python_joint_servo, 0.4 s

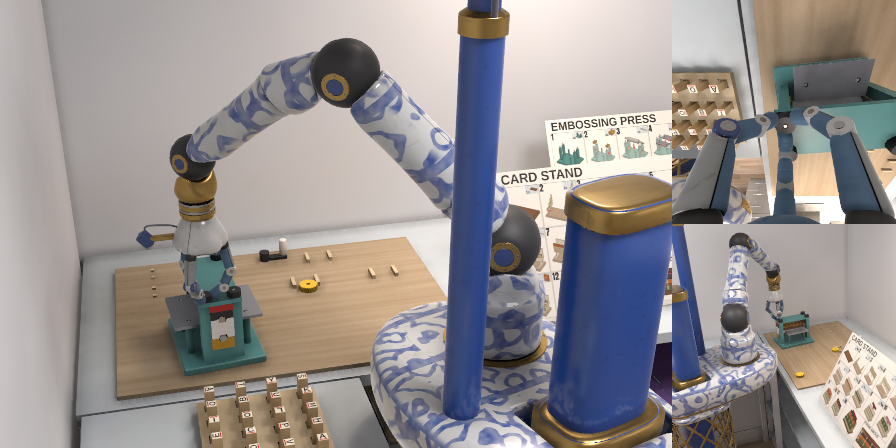R joints -55 37 -18 93 13 52 78, 432 337 162, 0 0 -100, 69 -72 0, 17, tips 0 -16 145, 17 6 145, -13 10 145. Torso joints 577. Base. Camera -883 790 935, 80 -43 -43, -48 -88 -1
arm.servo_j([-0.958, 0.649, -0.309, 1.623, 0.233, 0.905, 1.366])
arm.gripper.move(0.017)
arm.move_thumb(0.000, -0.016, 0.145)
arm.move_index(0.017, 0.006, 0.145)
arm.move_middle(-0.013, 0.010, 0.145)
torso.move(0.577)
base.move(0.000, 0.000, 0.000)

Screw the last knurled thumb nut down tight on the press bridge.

arm.servo_j([-0.927, 0.641, -0.267, 1.621, 0.198, 0.905, 1.215])
arm.gripper.move(0.022)
arm.move_thumb(0.000, -0.019, 0.146)
arm.move_index(0.020, 0.007, 0.146)
arm.move_middle(-0.015, 0.011, 0.145)
